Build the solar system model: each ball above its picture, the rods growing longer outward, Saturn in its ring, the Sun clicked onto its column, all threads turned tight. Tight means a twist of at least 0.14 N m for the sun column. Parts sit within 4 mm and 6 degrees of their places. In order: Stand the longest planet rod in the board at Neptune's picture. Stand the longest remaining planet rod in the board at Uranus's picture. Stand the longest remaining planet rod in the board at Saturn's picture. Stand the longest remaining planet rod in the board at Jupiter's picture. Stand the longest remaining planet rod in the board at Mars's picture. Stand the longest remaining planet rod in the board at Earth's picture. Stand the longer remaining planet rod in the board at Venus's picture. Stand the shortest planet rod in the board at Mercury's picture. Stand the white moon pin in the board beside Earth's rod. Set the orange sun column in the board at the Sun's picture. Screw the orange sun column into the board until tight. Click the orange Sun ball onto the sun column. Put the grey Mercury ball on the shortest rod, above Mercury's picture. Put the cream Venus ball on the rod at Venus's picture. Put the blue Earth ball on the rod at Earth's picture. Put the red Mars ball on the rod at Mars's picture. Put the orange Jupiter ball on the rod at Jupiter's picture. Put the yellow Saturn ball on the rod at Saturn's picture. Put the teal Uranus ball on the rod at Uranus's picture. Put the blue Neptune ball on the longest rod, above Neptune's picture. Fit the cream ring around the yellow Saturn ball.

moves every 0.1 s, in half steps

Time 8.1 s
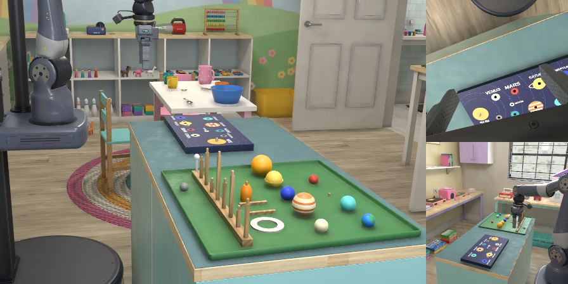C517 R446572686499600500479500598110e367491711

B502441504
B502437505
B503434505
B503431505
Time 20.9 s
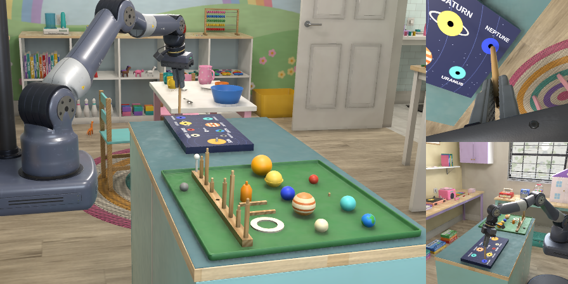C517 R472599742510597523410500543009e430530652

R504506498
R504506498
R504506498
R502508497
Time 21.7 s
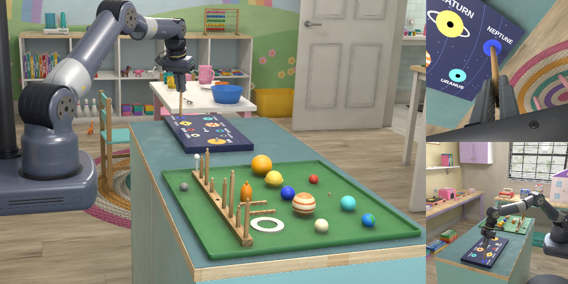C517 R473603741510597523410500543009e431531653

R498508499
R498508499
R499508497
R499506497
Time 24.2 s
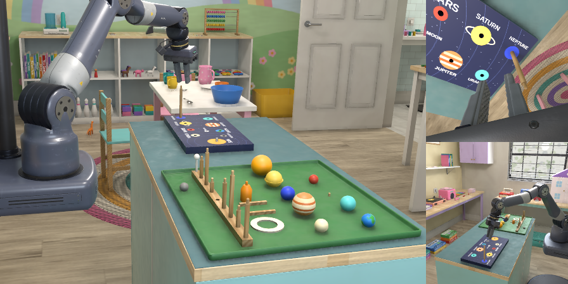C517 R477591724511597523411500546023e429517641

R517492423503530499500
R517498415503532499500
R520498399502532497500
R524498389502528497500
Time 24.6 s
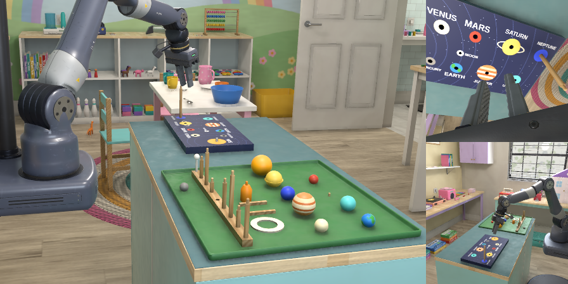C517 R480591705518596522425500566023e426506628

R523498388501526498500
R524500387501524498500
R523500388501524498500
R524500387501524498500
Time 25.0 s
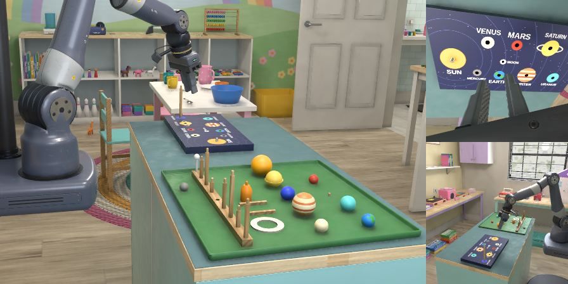C517 R485591680523595519438499578023e422499613

R524500387501524498500
R524500387502524497500
R524500387501524496500
R524500387499524497500
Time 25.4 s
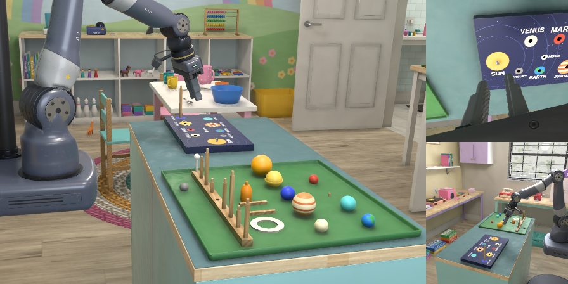C517 R490591656529595516453499588023e417494601

R524502387501524498500
R524502387501524498500
R524500387499524497503
R523500384499524497500
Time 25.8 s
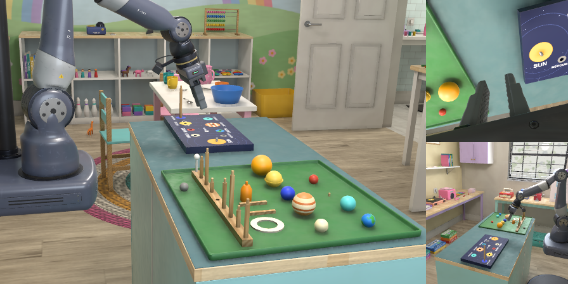C517 R495592631532594511470499595026e412492593

R523500384499524497500
R524500387499524497500
R524500387498524496500
R524500387498524496500
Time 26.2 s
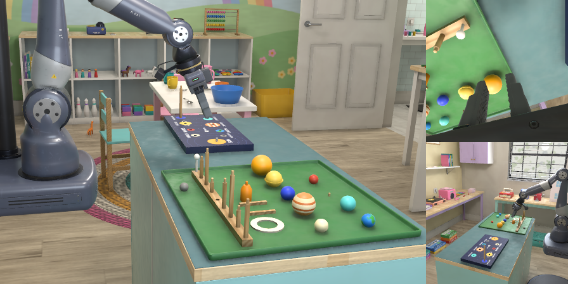C517 R499592607536593505487499599026e409492588

R525502385499526497500
R525502385499526497500
R525502385498524496500
R524500387498524496500
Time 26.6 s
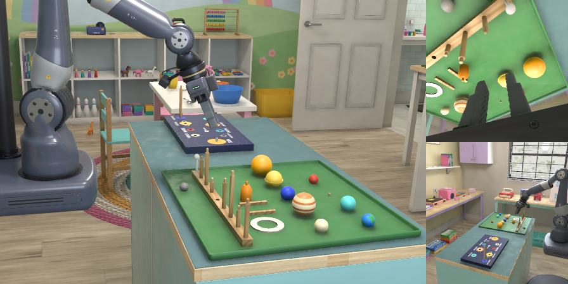C517 R503593582538592498506499600026e410492585

R523500384499524497500
R525500385499524497500
R525502385498524496500
R525500385498526496500
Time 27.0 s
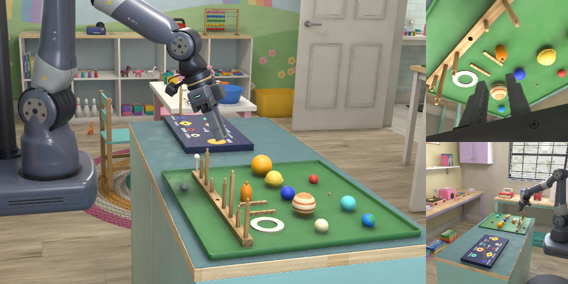C517 R508593557539591491524499597026e416493581

R523500388497526498500
R519502400497530498500
R517502415498534496500
R516506420498522496500
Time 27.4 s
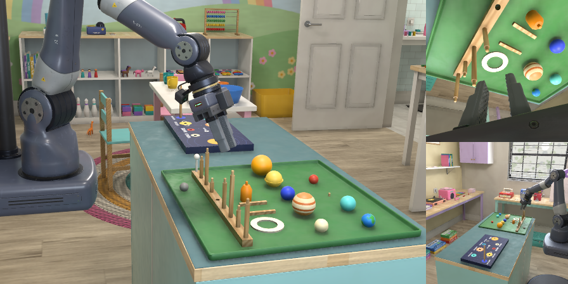C517 R512593537538591482545499590026e422495575

R517510418498508499500
R513516437
R507518464
R503510485
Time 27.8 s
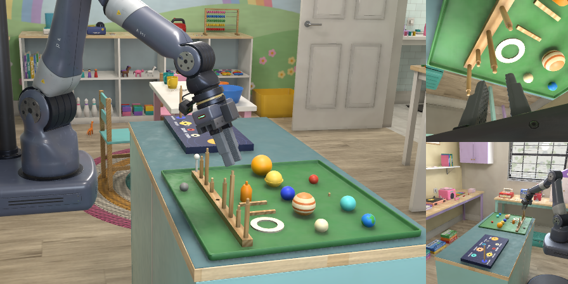C517 R514597525538591481546500589026e428497569

R501502496
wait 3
R499500502
R499500504
hold
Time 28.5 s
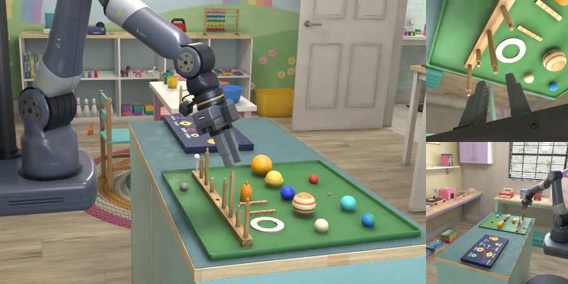C517 R514597525538590481546500589026e429498569

hold
hold
R500514500
R500530500
R500542500
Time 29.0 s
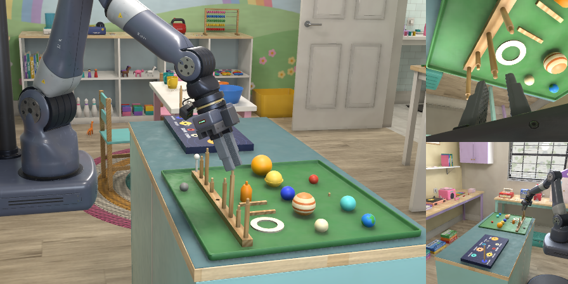C517 R514600525538590481546500589026e430498568

R500546500
R500540500
R500528500
R497516501
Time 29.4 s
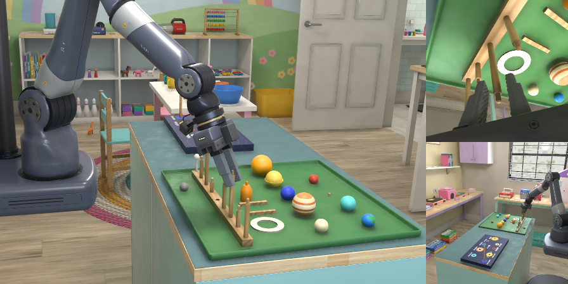C517 R514609525538590481546500589026e435501566

R497510501
hold
R500500500
R500498500500500500474
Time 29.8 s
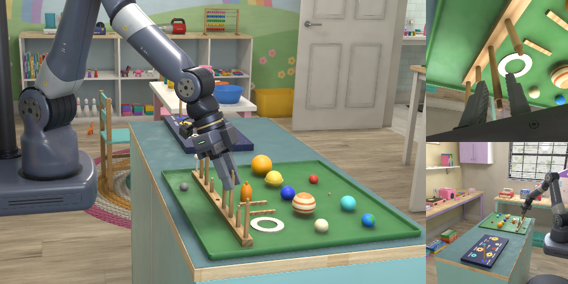C517 R514610525538590481546500589026e435501566

hold
hold
hold
hold
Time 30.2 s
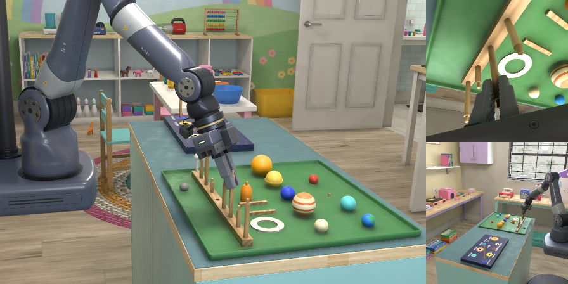C517 R514610525538590481546500589009e436501566

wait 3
R500490500
R500478500
R497466501
R497456501
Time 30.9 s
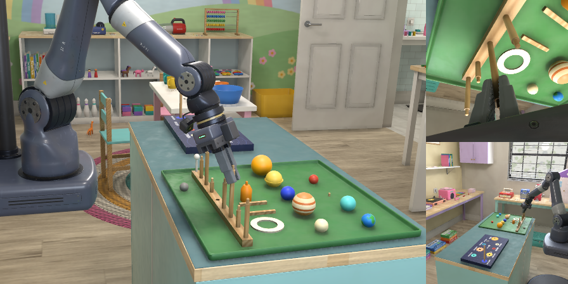C517 R514606525538590481546500589009e433500567

R498436506
R499424516
R497418538
R494420561
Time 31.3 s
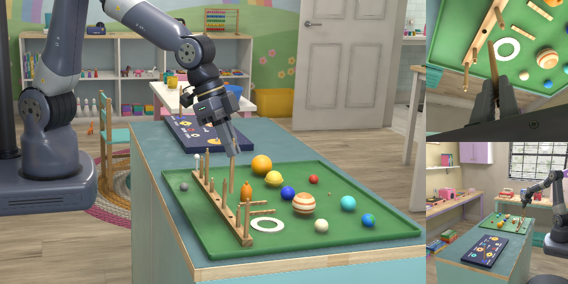C517 R514591530538590481546500589009e425496572

R493432581
R491450594
R491466602
R492476604501498498500
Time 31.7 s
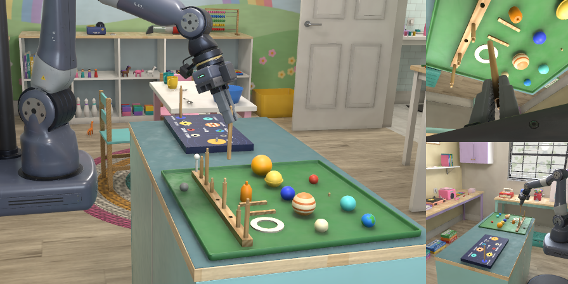C517 R512579549538590480546500589009e415493580

R493486598501484498500
R495492588502470501500
R494498587502464501500
R493500595502464501500
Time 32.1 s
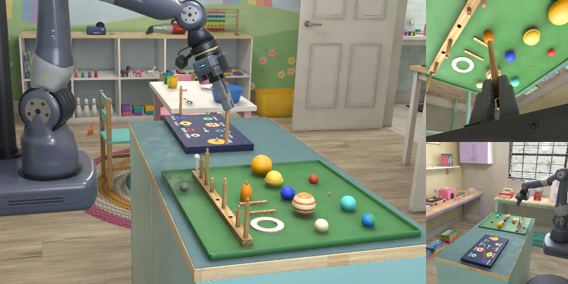C517 R511577569541590487529500596009e410492584

R492502604500464500500
R493506610500466500500
R492508612503468499500
R490510611503470499500
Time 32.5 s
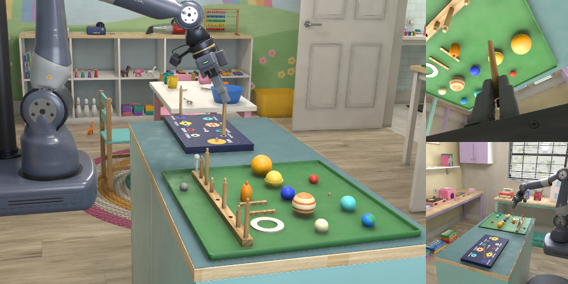C517 R510578593543590498504500600009e408491586

R490512611502474501500
R492514612500476500500
R493516610500476500500
R491516609502478501500
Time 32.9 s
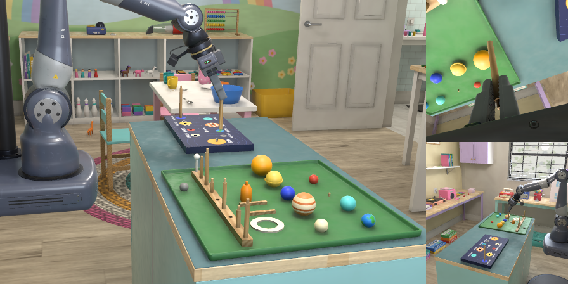C517 R508581617542590506485501599009e411492589

R491516609502478501500
R490516611503478499500
R490516611503478499500
R490516608500478500500
